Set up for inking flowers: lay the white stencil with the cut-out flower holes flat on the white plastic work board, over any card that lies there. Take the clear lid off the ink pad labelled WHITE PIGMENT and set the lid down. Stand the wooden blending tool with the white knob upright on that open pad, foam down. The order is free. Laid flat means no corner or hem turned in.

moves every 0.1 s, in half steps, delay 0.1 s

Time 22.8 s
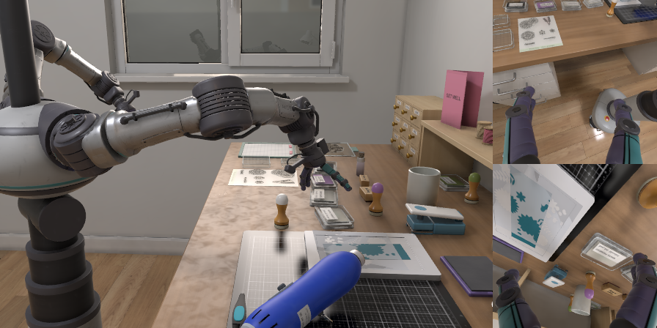C516 R541578474541591502447522582083t500436587i508563588m492563588e490528430 L424566569565571472460500408083t500550596i508451597m492451597e362505549

R512514543515532499500
R512516543515532499500
R514518542516532500500
R513518541516530500500
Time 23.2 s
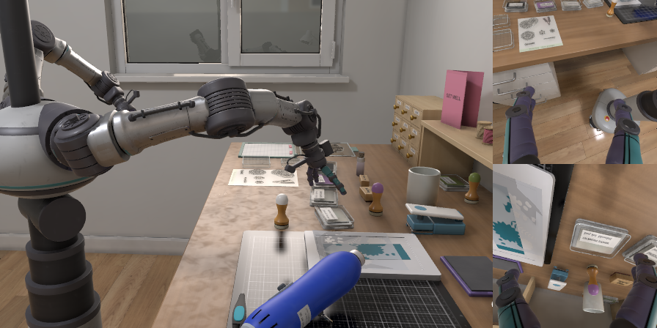C516 R544582483542591502469512594083t500436587i508563588m492563588e491531441 L424566569565571472460500408083t500550596i508451597m492451597e362505549

R510516540515528499500
R510514535513526500500
R507508521507516501500
hold
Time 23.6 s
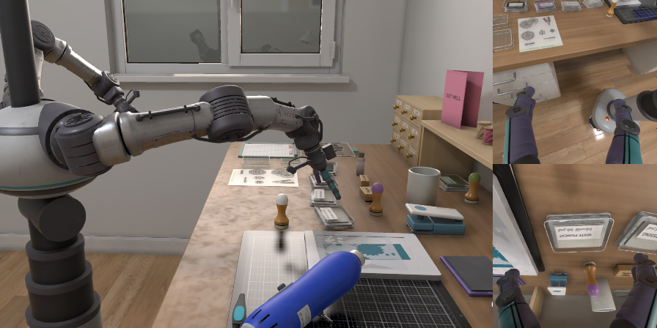C516 R546585492542591503490501600083t500436587i508563588m492563588e490536452 L424566569565571472460500408083t500550596i508451597m492451597e362505549

R500500500
hold
R500504500
R503522501
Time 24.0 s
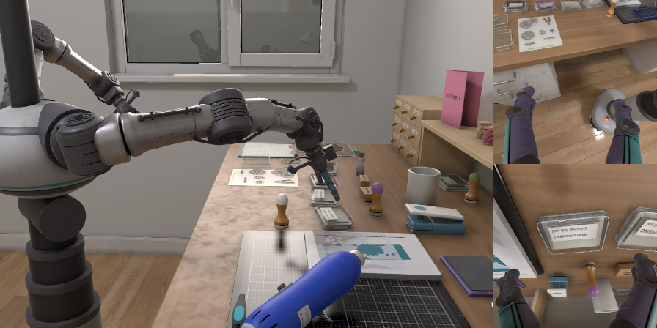C516 R547586493542591503492500600083t500436587i508563588m492563588e490537453 L424566569565571472460500408083t500550596i508451597m492451597e362505549

R506544499501500502500
R507554501
R505550502
R503542501
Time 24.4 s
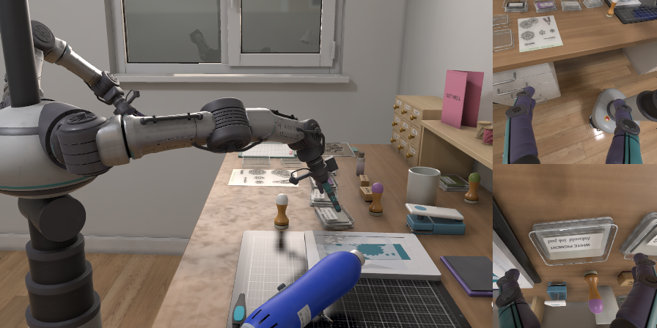C516 R548594493541591503492500600083t500436587i508563588m492563588e490542456 L424566569565571472460500408083t500550596i508451597m492451597e362505549

R502534499
R502520499
hold
hold
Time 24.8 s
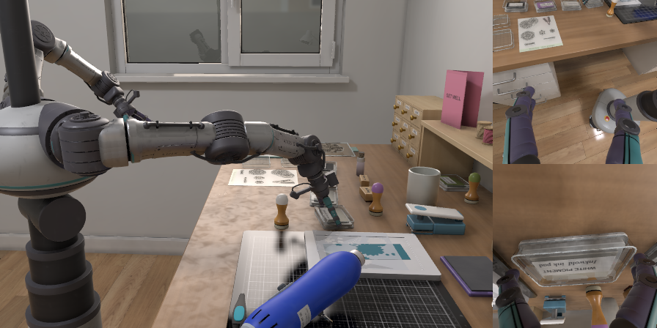C516 R548601493541591503492500600083t500436587i508563588m492563588e489548458 L424566569565571472460500408083t500550596i508451597m492451597e362505549

hold
Rt500503503i500497503m500497503
Rt500507505i500493505m500493505
Rt500510507i500490507m500490507
Rt500511507i500488507m500488507
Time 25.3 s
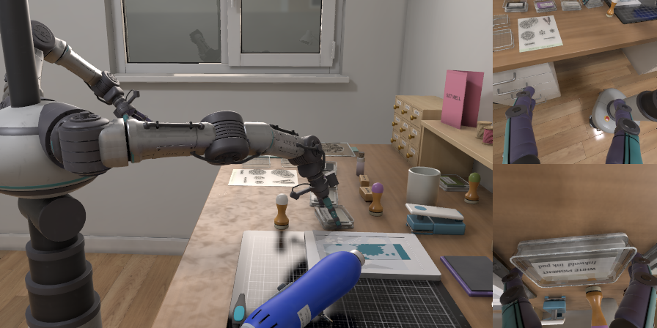C516 R548601493541591503492500600083t500440590i508559591m492560591e489548458 L424566569565571472460500408083t500550596i508451597m492451597e362505549

Rt500501501i500498501m500498501
Rt500505502i500495502m500498501
Ri500496501
Rt500509504i500492504m500494503
Rt500509504i500492504m500492503
Rt500509504i500491504m500492503
Rt500511505i500491504m500492503
Rt500512505i500490504m500491503
Rt500513506m500490504
Rt500515506i500489505
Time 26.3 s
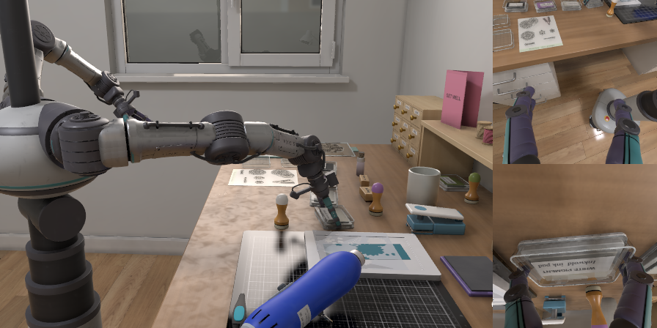C516 R548601493541591503492500600083t500445593i508555593m492554594e489548458 L424566569565571472460500408083t500550596i508451597m492451597e362505549

Rt500516506i500488505m500489505
Rt500517506m500488505
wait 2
R500488500
R496476502
R481468510500492500500
R459468520500484500500t500515505i500487505m500486504e510456467
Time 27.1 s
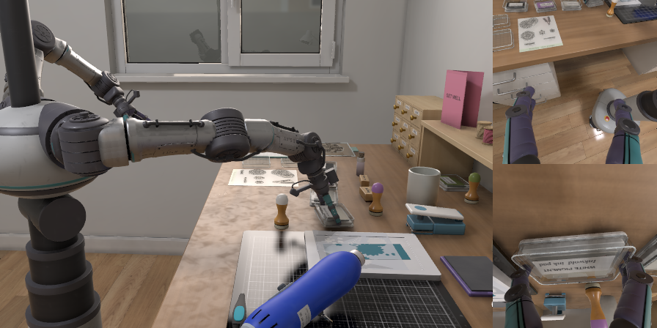C516 R548599493541591503492500600083t500446593i508555593m492554594e489545457 L424566569565571472460500408083t500550596i508451597m492451597e362505549

R436478533500478500500e507460467
R421490543500472500500 L503502496
R415498544500468500500 L523512488501504497500
R413500545501468502500 L547522477503510496500
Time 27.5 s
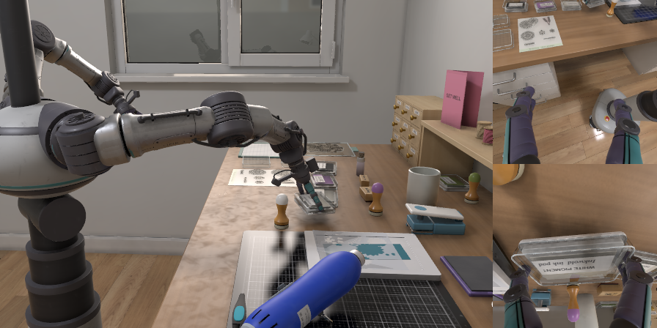C516 R535594500540591510476500597083t500445593i508554594m492553594e490537451 L424566568565571472460500408083t500550596i508451597m492451597e363505549

R413500545499468503500 L566530466502516495500
R413500545498468501500e493486513 L577534458501518493500
R413500545500468500500 L583536455501518493500
R413498545500468500500 L584538457502518495500
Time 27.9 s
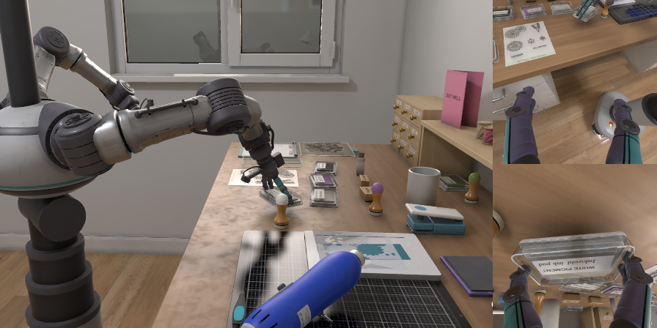C516 R516594510536591519454500589083t500445593i508554594m492553594e489532453 L437572562564569466451502413083t500550596i508451597m492451597e372510553

R416498546500468500500 L584538457502518495500
R417502545500468500500 L584538457501518493500
R430512535501474502500e488504529 L578534460501518493500
R450522525501482502500e493514524 L569530463500516496500
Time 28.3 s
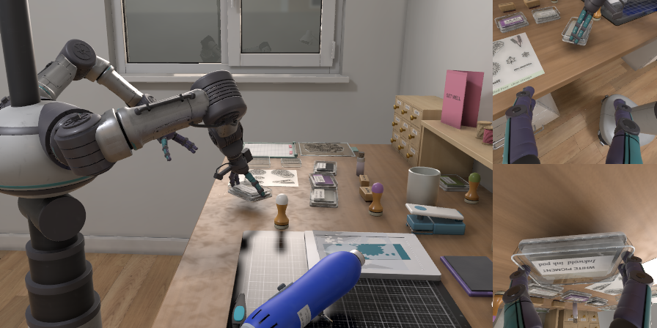C516 R498594520531591527434500575083t500445593i508554594m492553594e486529459 L456581552562566457439506421083t500550596i508451597m492451597e388518556

R474530514500490500500e496518518 L554524470500512496500
R491530505e499520512 L540518478500508496500
R498520501 L521510489501504497500
hold
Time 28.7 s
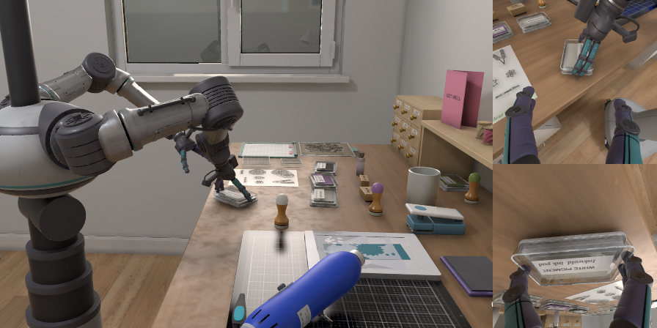C516 R491600524528591529428500569083t500445593i508554594m492553594e485533463 L468586546559564452432508427083t500550596i508451597m492451597e400526555

Ri500489505m500487505
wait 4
L498498501
hold
hold
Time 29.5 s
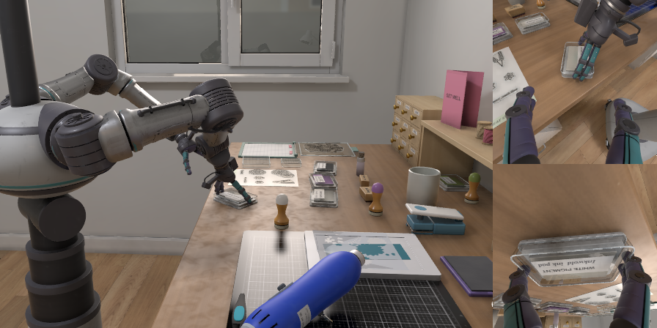C516 R491601524528591530428500569083t500445593i508554594m492553594e485533464 L469587545559564452432508427083t500550596i508451597m492451597e400526554

hold
Rt500508504i500495503m500493503
Rt500499500i500500501m500500501
Ri500500499m500501500
Rt500500499i500499500
Ri500500499m500500499
Rt500500499m500501499
Rt500496498i500504498m500504497
Rt500496497i500504497m500504497
Rt500497498i500503498m500502498
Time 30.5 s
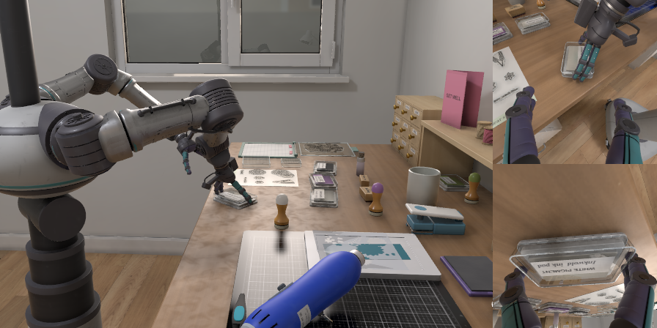C516 R491601524528591530428500569083t500442590i508558592m492556593e485533464 L469587545559564452432508427083t500550596i508451597m492451597e400526554

Rt500499500i500500499
Rt500500501i500499501m500501500
Rt500501501i500499501
hold
R499486498500498500500t500504503i500498502m500497502
R500464500500494500500t500506504i500494503m500494504
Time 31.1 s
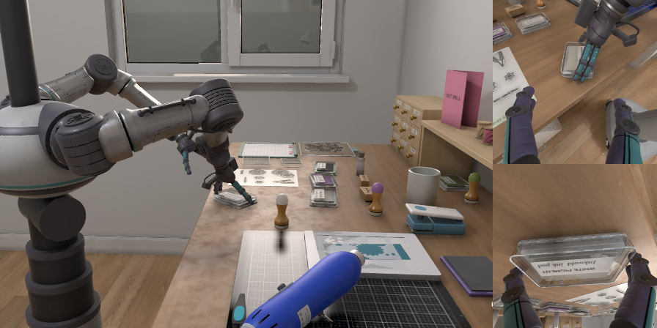C516 R491601524528591529428500569083t500440590i508559591m492559591e485533464 L469587545559564452432508427083t500550596i508451597m492451597e400526554

R502460499498476501500t500509505i500491505
R504474500496452502500i500494503m500494503
R503488501495436503500t500505503i500496503m500493503
R503492501494430501500i500497502e515522478
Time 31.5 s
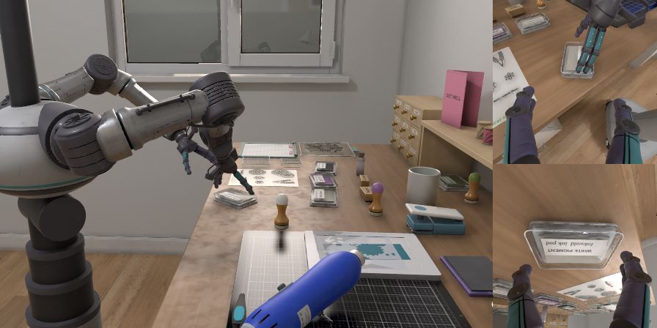C516 R491594524519592534413500549083t500448595i508552595m492553595e486530459 L469587545559564452432508427083t500550596i508451597m492451597e400526554

R503496501494428501500t500502501i500496502 L510508493
R501498502495428503500t500504501i500495502m500497501 L524522478
R500500504496428502500t500512504i500489504m500491504 L534532466
R500502504497428499500t500499500i500499501m500499501 L538538461
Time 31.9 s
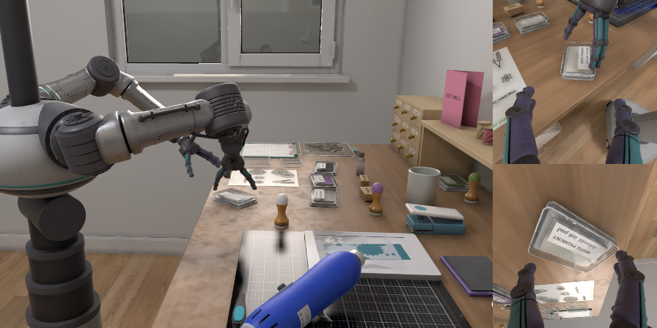C516 R491594524502594535400500505083t500451596i508549597m492548597e488535457 L471589543559564451432508427083t500550596i508451597m492451597e403528554

R497504504499428498500t500497499i500502499m500502499 L539536463
R496506505500428500500t500495498m500504498 L531530469
R496508505500432500500 L523524476
R494512506502440499500 L519520481
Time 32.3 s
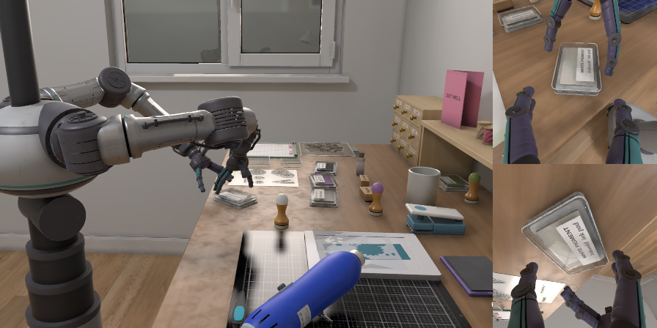C516 R490595525482594529415499448083t500451596i508547597m492548597e488542460 L480597535559564451432508427083t500550596i508451597m492451597e411536549

R496520505502456499500e493530520 L520518482
R498530501 L519518481
R500526500 L513512486
R500512500500500500500
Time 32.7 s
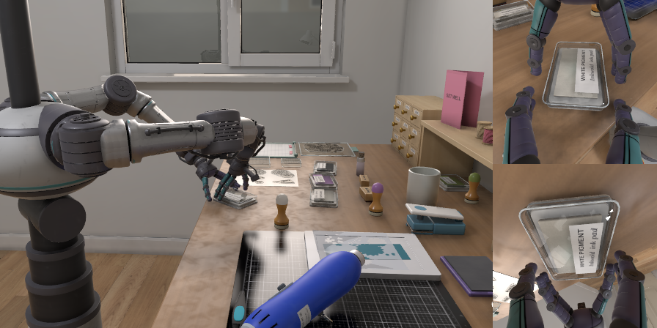C516 R490599526475594524431500428083t500451596i508548597m492548597e487546463 L484601531559564452432508427083t500550596i508451597m492451597e414540547

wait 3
Rt500503500i500497500m500496500
Rt500507500i500493500m500493500 Lt500499501
Rt500509500i500490500m500490500
Rt500511500i500489500m500489500 Lt500498501
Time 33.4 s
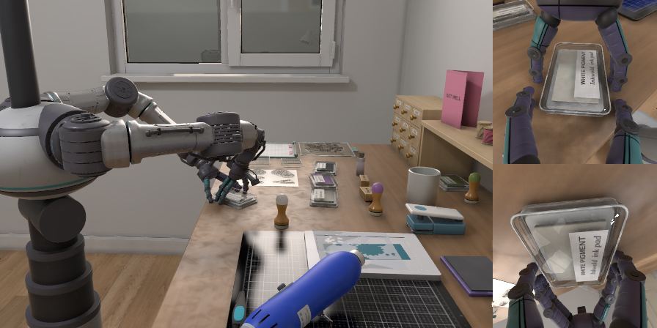C516 R490601526475594524431500428079t500454597i508545597m492545597e486547463 L484601531559564451432508427083t500551596i508451597m492451597e415540546

Rt500509500i500489500m500489500
Rt500503500i500501500m500499500 Lt500498500
Rt500513502i500490501m500489501
Rt500531498i500477499m500477499 L502502499
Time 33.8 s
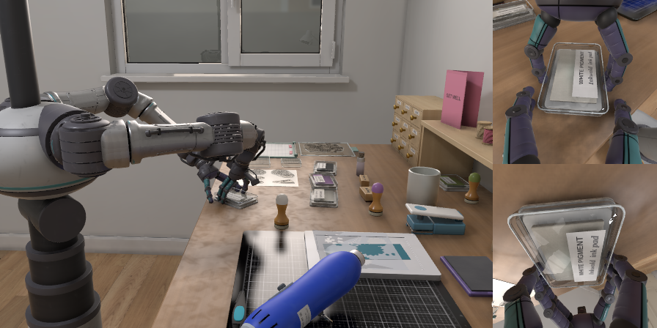C516 R490601526475594524431500428067t500460596i508538597m492538597e486547463 L484601531559564451432508427083t500550596i508451597m492451597e415540546

Rt500542491i500465495m500465495
hold
Rt500542487i500464492m500464492
Lt500497501
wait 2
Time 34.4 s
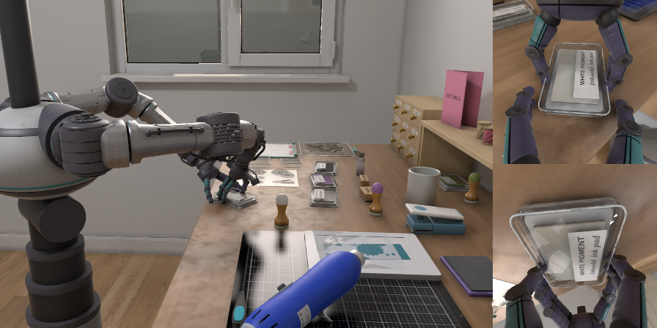C516 R490601526475594524431500428063t500462597i508537597m492537597e486547463 L484601531559564451432507427083t500551595i508451597m492451597e415540546

Lt500496502
R500498500
R500494500
R500492500
Lt500496502
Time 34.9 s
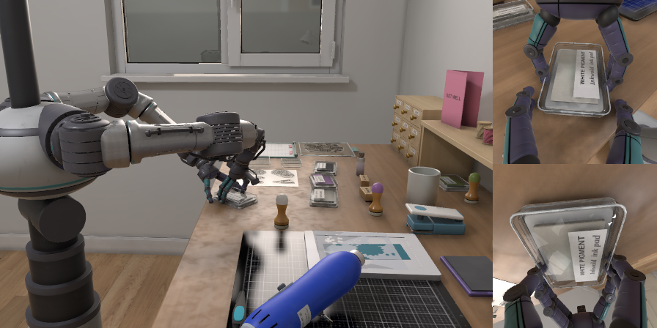C516 R490600526475594524431500428063t500462596i508537597m492537597e486547463 L484601531559564451432507427083t500551596i508451597m492451597e415540546

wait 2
Lt500499500m500503500
Lt500500499m500512503
Lt500497499m500514503
Lt500492502m500514502
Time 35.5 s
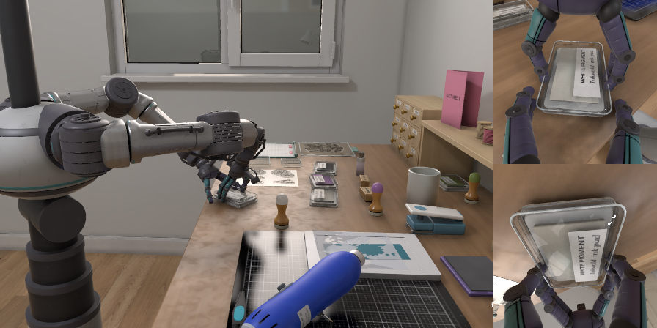C516 R490600526475594524431500428063t500462596i508537597m492537597e486547463 L484601531559564451432507427083t500551595i508451597m492454597e415540546

Lt500485505m500516502
Lm500520501
Lm500520501
Lt500491502m500520500
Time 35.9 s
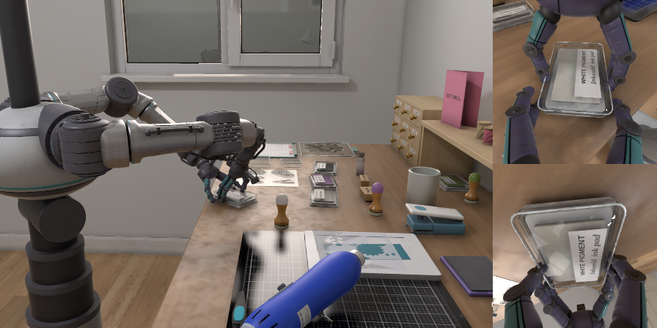C516 R490600526475594524431500428063t500463596i508537597m492537597e486547463 L484601531559564451432508427076t500545597i508451597m492464599e415540546

Lm500520500
hold
hold
R501496502 Lt500494502
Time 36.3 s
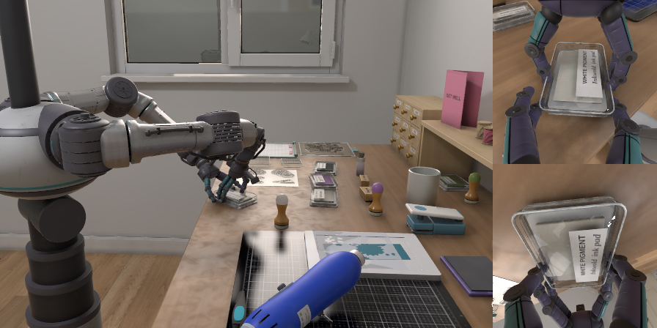C516 R490600526475594524431500428063t500463596i508537597m492537597e486547463 L485601531560564451432508427075t500544598i508451597m492465599e415540546

R501492502 Lm500518500
R500488500 Lt500494501
R500488500
hold
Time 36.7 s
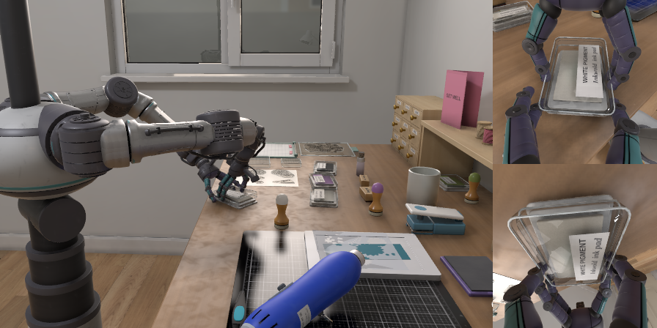C516 R490598526475594524431500428063t500463596i508537597m492537597e487546463 L485601531560564451432508427075t500544598i508451597m492465599e415540546

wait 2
Lt500497501m500509501
Lt500500501m500500501
Lt500501500m500499500
R503494501
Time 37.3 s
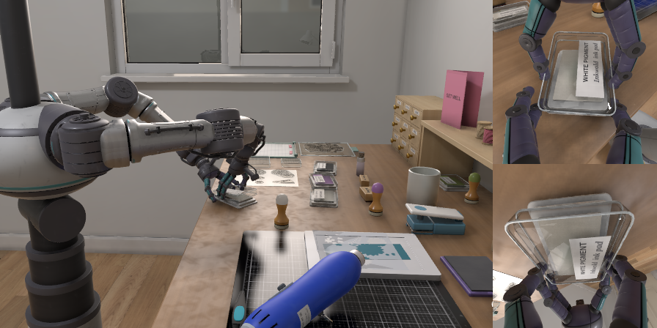C516 R490598526475594524431500428063t500463596i508537597m492537597e487545463 L485601531560564452432508427075t500543597i508451597m492464600e415540546

R506480499500504500500 Lt500502499m500501500
R512466498500512500500 Lt500503500m500500501
R519474497500522500500 Lt500504500m500499501
R526488497500532500500 L494502501t500505499m500498501
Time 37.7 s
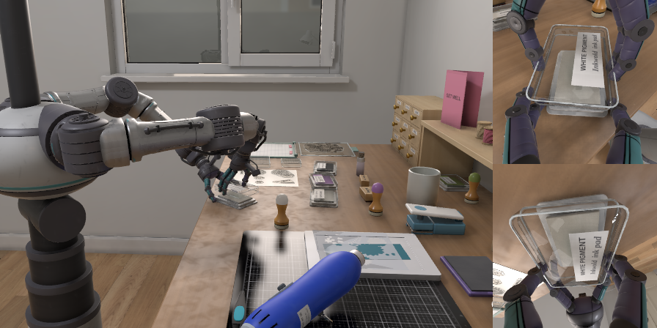C516 R491594526476594525428500431063t500463596i508537597m492537597e487543462 L485601531559564451432508427076t500544598i508450596m492463600e415540546

R529496495500536500500 L479488516t500505498
R529500495500538500500 L462470534t500505498
R530500497500538500500 L449452548m500496499
R532500496500538500500 L442440557t500501500m500493498
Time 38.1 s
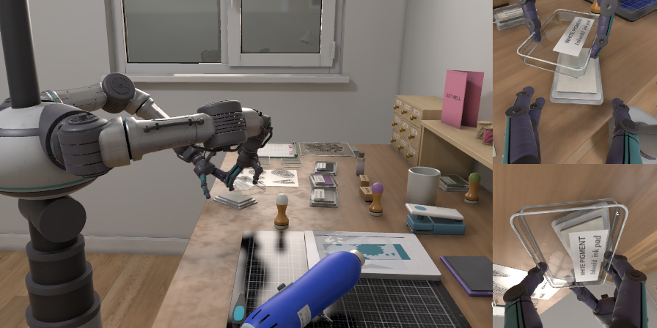C516 R497592525483594530413500451063t500463596i508537597m492537597e488541460 L480598534559564452432508427082t500549597i508450597m492460600e411537549

R530500497500536500500 L437436559m500492497
R530500497500536500500e502502495 L437434559
R530500497500536500500e502506495 L442438557m500496498
R531500494500538500500e502500499 L447444549
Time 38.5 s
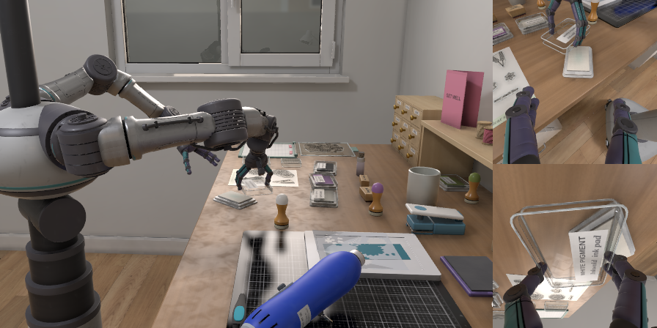C516 R504592525492594534403500477063t500463596i508537597m492537597e488541459 L467585547560564452432508427083t500550596i508450597m492453598e398525555

R530500497500538500500 L457456539
R530500497499536498500 L468466529
R530500497499536498500 L484482516
R532500496500538500500
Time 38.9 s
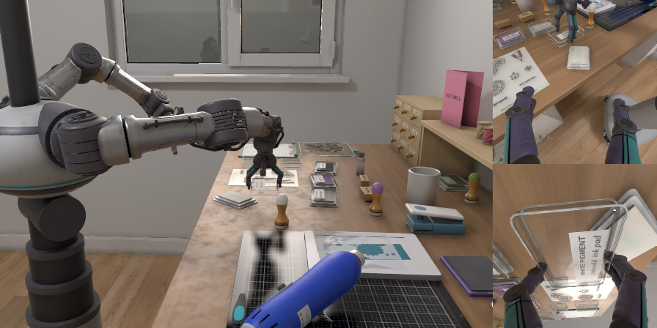C516 R511593524502594534400500505063t500463596i508537597m492537597e488541460 L458575556560564452432508427083t500550597i508450597m492451597e389519556

R530500497500536500500
R528500496500536500500
R526502497500538500500
R521508497500534500500
